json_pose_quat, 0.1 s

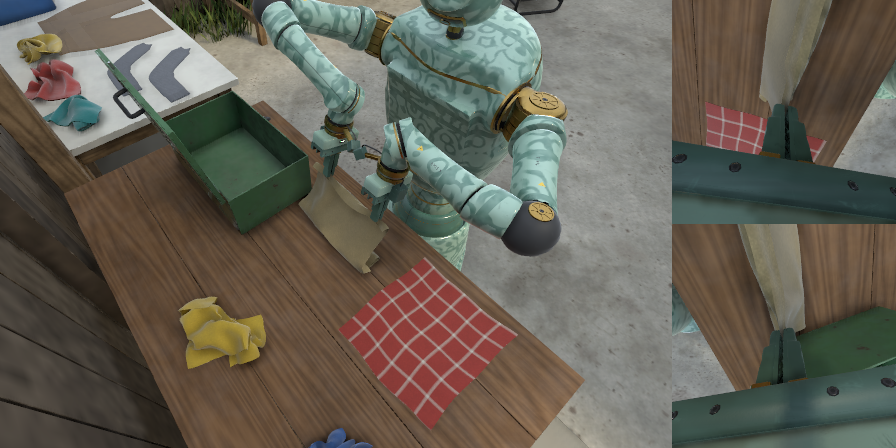R 419 -68 150, 25 0 -97, 97 0 25, 2. L 419 120 150, 25 1 -97, -97 -1 -25, 2. Base. Camera 826 496 863, -36 -47 -81, -78 62 -2
{"right": {"position": [0.419, -0.068, 0.150], "rotation": [0.090, 0.703, 0.700, 0.091], "gripper": 0.002}, "left": {"position": [0.419, 0.120, 0.150], "rotation": [0.093, -0.704, 0.699, -0.086], "gripper": 0.002}, "base": [0.000, 0.000, 0.000]}

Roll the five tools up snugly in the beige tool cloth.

{"right": {"position": [0.394, -0.068, 0.129], "rotation": [0.097, 0.702, 0.699, 0.099], "gripper": 0.001}, "left": {"position": [0.394, 0.119, 0.129], "rotation": [0.099, -0.703, 0.698, -0.092], "gripper": 0.001}}
